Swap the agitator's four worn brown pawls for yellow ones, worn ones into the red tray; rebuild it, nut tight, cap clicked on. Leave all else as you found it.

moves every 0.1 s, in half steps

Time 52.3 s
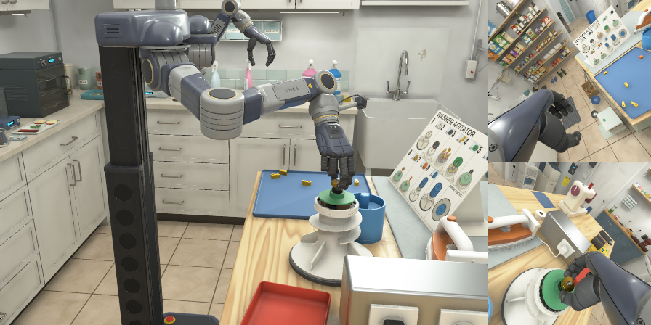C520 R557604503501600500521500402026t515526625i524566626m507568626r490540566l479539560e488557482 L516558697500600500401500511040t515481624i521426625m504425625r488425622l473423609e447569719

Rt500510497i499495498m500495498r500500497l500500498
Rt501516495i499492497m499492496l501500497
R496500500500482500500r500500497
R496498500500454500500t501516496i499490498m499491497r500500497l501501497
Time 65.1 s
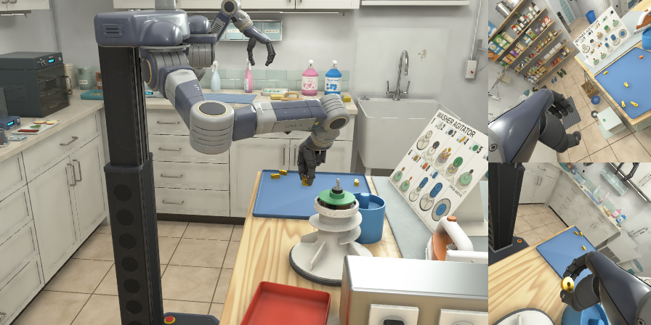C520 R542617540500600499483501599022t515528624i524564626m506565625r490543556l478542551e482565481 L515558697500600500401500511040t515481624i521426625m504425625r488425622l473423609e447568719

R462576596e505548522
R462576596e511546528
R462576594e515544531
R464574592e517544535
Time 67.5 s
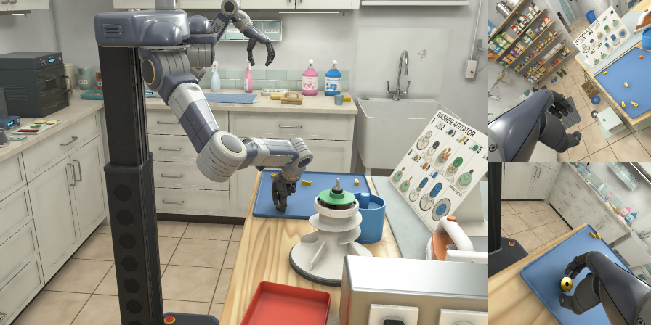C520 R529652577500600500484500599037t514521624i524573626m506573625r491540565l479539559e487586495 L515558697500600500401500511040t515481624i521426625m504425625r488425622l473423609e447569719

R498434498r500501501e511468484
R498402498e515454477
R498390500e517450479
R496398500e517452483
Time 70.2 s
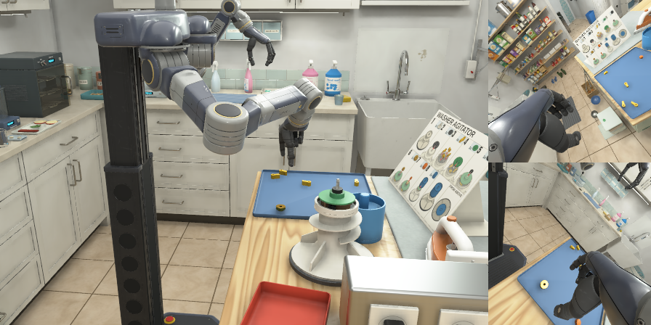C520 R533610566500600500483500599050t515502624i515591625m506543575r491541566l479539559e489565485 L515558697500600500401500511040t515481624i521426625m504425625r488425622l473423609e447569719

R539468386t500513500i500488500e473476475
R539466384t500504500i500497500e481472481
R541466384t500508500i500493500m500500498r499500499e487474487
R541466384t500502500m500500499r499500500e498472492
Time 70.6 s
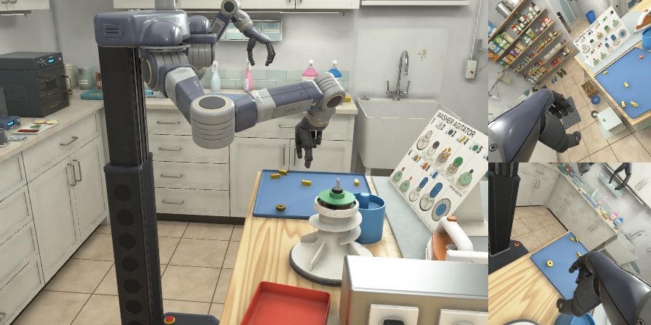C520 R542603541500600501483500599036t515512624i515583625m506543574r490541566l479539559e483560480 L515558697500600500401500511040t515481624i521426625m504425625r488425622l473423609e447568719

R541466384t500503500e506470496
R541466386t500501500i500497500e516468501
R540468390t501509499i501491499m500500499r500500499l501500499e524468507
R536472400t500502500i500497500m500500501r501500500l501500500e526466511
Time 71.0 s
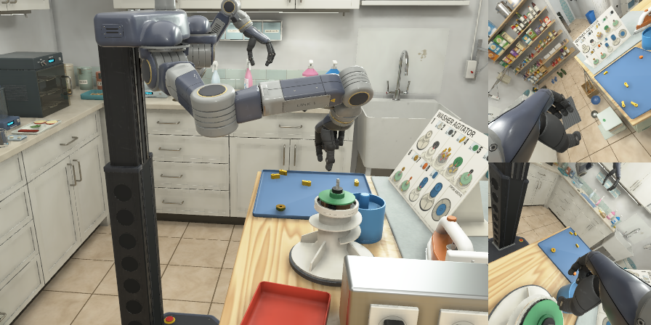C520 R552595516500600501483499599028t515516624i515576625m506543573r490540566l479540559e485554480 L515558697500600500401500511040t515481624i521426625m504425625r488425622l473423609e447569719

R527482421t501509499i501492499m500500499r500500498l500500499e531472513
R518496445t499496501i499505501m500500501r500500501l500500501e529482513
R511512470t500496500
R504520488
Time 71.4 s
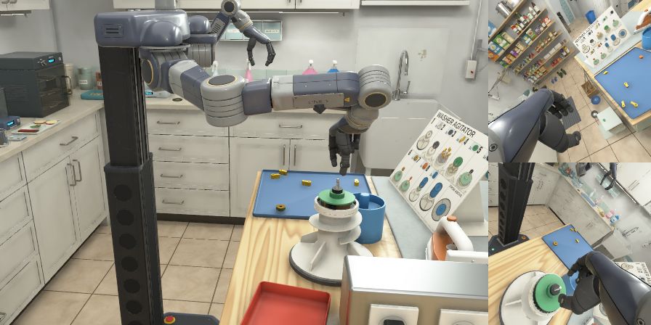C520 R557594502500600501483499599026t515518624i515576625m506543574r490540566l479539559e490550482 L515558697500600500401500511040t515481624i521426625m504425625r488425622l473423609e447569719

R498516498t500498500
hold
hold
hold
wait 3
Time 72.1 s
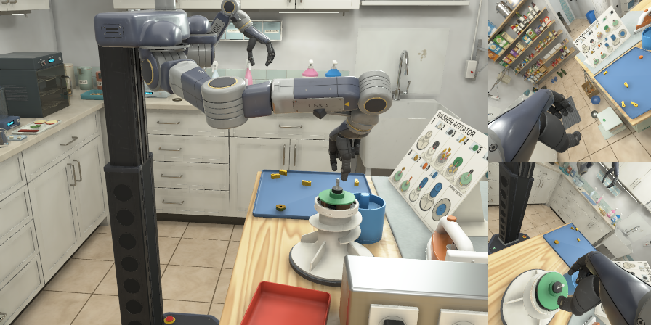C520 R557596502500600500483500599029t515516624i515578626m506543574r490540566l479539560e490551482 L515558697500600500401500511040t515481624i521426625m504425625r488425622l473423609e447569719

R498498502
hold
hold
R496502500
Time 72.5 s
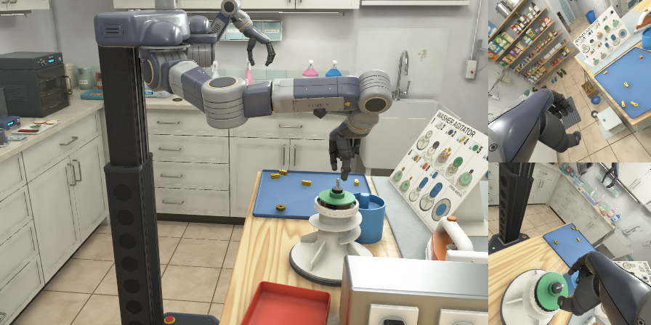C520 R557596502500600500483500599029t515516624i515578626m506543574r490540566l479539560e490551482 L515558697500600500401500511040t515481624i521426625m504425625r488425622l473423609e447569719

R496514500
R498530500
R498542500
R496548500t500505500i500495500
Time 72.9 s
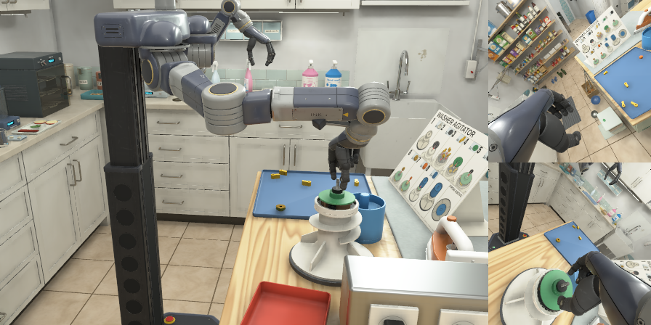C520 R557604502500600500483500599029t515516624i515578626m506543574r490540566l479539560e490554483 L515558697500600500401500511040t515481624i521426625m504425625r488425622l473423609e447569719

R496542500t500508500i500491500
R496528500t500506499i500494499m500500499r500500499l500500499
R496514500t500502500i500496500m500501500r500499500l500499500
Ri500495500r500499500
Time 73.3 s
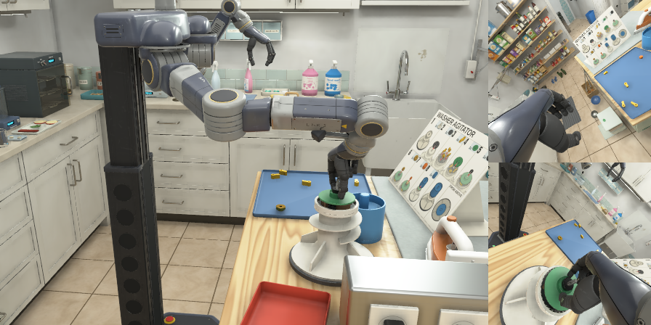C520 R557609503500600500483500599020t515522624i515571625m506543573r490540566l478539559e490558483 L515558697500600500401500511040t515481624i521426625m504425625r488425622l473423609e447569719

Rt500504499i500494499m500500501r500500499
Rt500510498i501489497m500500498r500500498l501501498
Rt501515497i502487496m500500497r500500497
Rm500500497r500500497l501501497
R498496498i502487497m500500497r500500497l501500497e504490500
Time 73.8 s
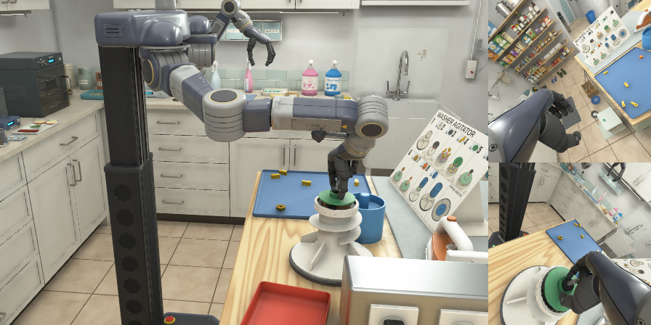C520 R557609503500600500483500599018t515523624i515568625m506544571r490540563l479540557e490558483 L515558697500600500401500511040t515481624i521426625m504425625r488425622l473423609e447569719

R498478498t501514497m500500497r500500497
R496456500m500500497r500500497l500500498
R496434500t501511498i501489497m500500497r500500497l500500498
R496422504t501509498i501490498m500500497l500500498
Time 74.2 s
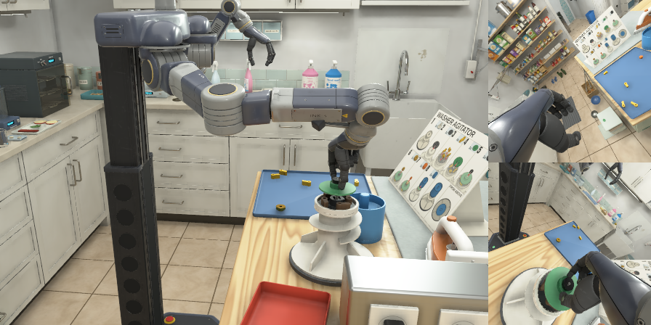C520 R556601502500600500483500599018t515523624i515569625m506544567r490540560l479540554e489553482 L515558697500600500401500511040t515481624i521426625m504425625r488425622l473423609e447569719

R489442524500510500500t501511498i501488497m500500497r500501497l500501498e486480489
R478474547500520500500t501513497i501487497m500500497l500501498e467500479
R467514571500534500500m500501498e447528474
R460548590502544500500m500501498r500501499l500501499e433546475
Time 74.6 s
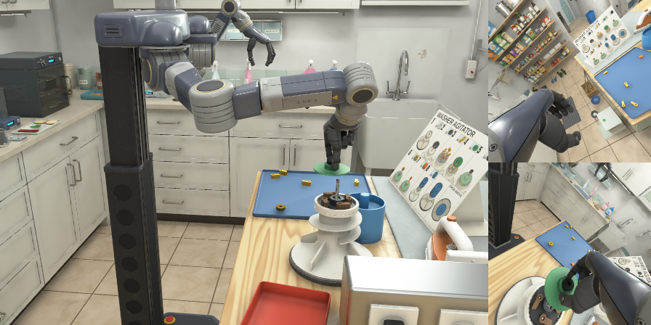C520 R553595512500600499498501600018t515523624i515568625m506544564r490540557l478541552e482553478 L515558697500600500401500511040t515481624i521426625m504425625r488425622l473423609e447569719

R458574592502548500500t501512497i502488497r500502499l500501499e431556483
R462588588502552500500t501513497i502486496e438560493
R465600581502552500500e444562500
R469608573500552498500r499501499e450560506
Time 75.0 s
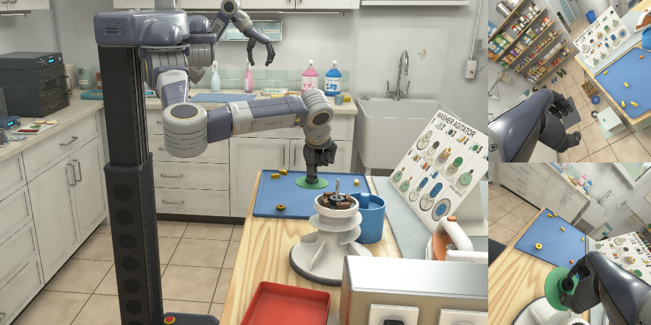C520 R544614531499600500536501593018t515523624i515568625m506545563r490542556l478542551e468566476 L515558697500600500401500511040t515481624i521426625m504425625r488425622l473423609e447569719

R473612563500552498500i502487497e456558512
R476614555502548498500e465560517
R482614539502530498500e477558523
R489608520500512498500e489552526
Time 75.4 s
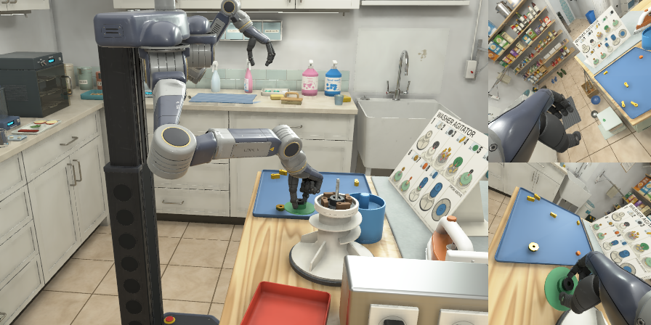C520 R540638543499600501564500577018t515523624i515568625m506545563r490543556l478542551e461578480 L515558697500600500401500511040t515481624i521426625m504425625r488425622l473423609e447569719

R494586506
R496562502t501510498i502490498
R498540500t500503499i501497499
R498522498t500499500i500501500
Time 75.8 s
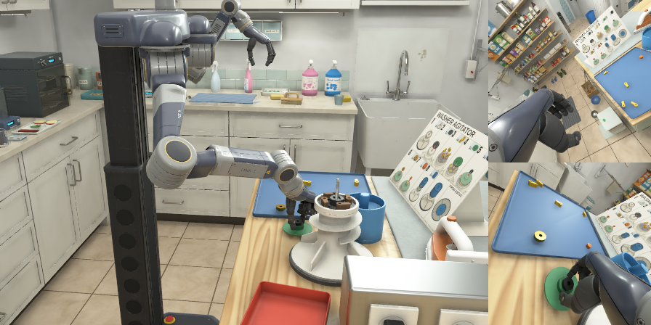C520 R539653545500600500565500576019t515523624i515569625m506545563r490543556l478542551e460585484 L515558697500600500401500511040t515481624i521426625m504425625r488425622l473423609e447569719

R498510498t500498500i499502500
Rt500497500i499503500
Rt500496500i500504500
Rt500495500i500506500m500499505r500499504l501498502
